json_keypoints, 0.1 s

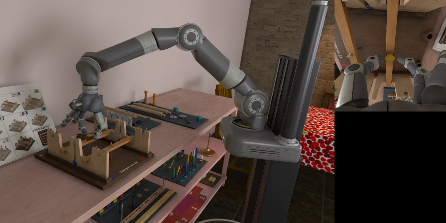R 721 137 99, 0 0 -100, 89 -45 0, 38, tips 0 -32 176, 30 125 157, 0 29 178, -30 124 157. Base. Camera 374 1137 543, 4 -95 -30, -99 -6 9
{"arm": {"points": [721.0, 136.8, 218.6, 695.4, 149.6, 98.5, 747.2, 123.5, 98.7], "thumb": [0.0, -32.0, 175.9], "index": [30.3, 124.8, 156.9], "middle": [0.0, 29.3, 177.7], "ring": [-30.3, 124.5, 156.9]}, "base": [0.0, 0.0, 0.000]}

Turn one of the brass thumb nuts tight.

{"arm": {"points": [724.0, 119.0, 218.4, 701.2, 130.4, 98.3, 747.4, 107.1, 98.5], "thumb": [0.0, -28.0, 174.9], "index": [30.3, 123.0, 158.5], "middle": [0.0, 23.8, 176.7], "ring": [-30.3, 122.6, 158.3]}, "base": [-0.1, 0.0, 0.000]}
